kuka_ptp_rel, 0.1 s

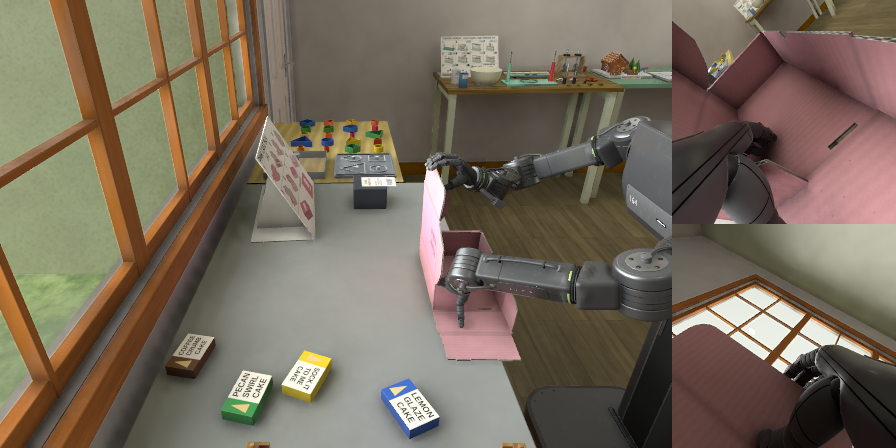R joints 52 33 -59 108 -47 -38 90, 619 -34 269, 92 33 -22, 18 15 97, 47, tips 13 11 105, 18 74 105, 3 67 105, -11 68 102, -23 69 92. L joints 78 33 -93 68 119 -59 -69, 571 115 4, 2 0 -100, 2 100 0, 81, tips 13 23 96, 17 -102 97, 3 -105 95, -10 -100 96, -23 -93 82. Torso joints 702. Base. Camera 816 990 706, 3 -88 -48, -100 -3 -2

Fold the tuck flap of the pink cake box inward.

R: PTP_REL {A1 -1.23, A2 0.77, A3 -0.28, A4 1.58, A5 0.25, A6 -0.55, A7 -0.83}
R: GRIP(34.2)
R: SET_thumb({thumb_x 0.0, thumb_y 1.8, thumb_z 0.0})
R: SET_index({index_x 0.0, index_y 1.7, index_z 0.4})
R: SET_ring({ring_x -0.2, ring_y -1.4, ring_z -0.3})
L: PTP_REL {A1 -0.02, A2 -0.10, A3 0.02, A4 -0.18, A5 0.03, A6 -0.06, A7 -0.07}
L: SET_thumb({thumb_x -0.1, thumb_y 1.0, thumb_z -0.1})
L: SET_index({index_x -0.1, index_y -1.2, index_z -0.8})
